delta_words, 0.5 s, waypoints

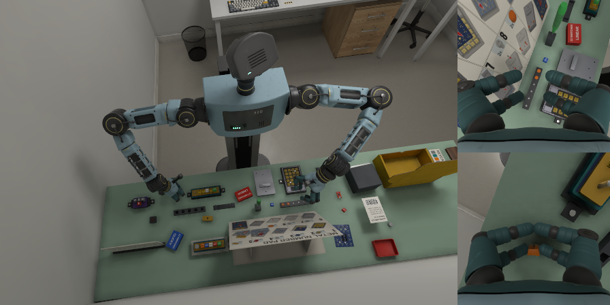R -341 1231 411, 19 97 16, 60 1 -80, 0, tips 19 -7 108, 19 7 108, -19 14 109, -19 -15 109. L 241 1067 326, -55 79 -27, -44 0 90, 29, tips 19 22 109, 19 -23 109, -19 -22 109, -19 23 109. Base. Camera 2055, -6 89 45, 100 6 0

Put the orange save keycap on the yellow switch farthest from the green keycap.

R right 2 up 17 tipaway 23 tipright 32t500501499i500500499m500498499r500502499 L right 0 open 1t500500500i500500500m500500500r500500500 B500500500
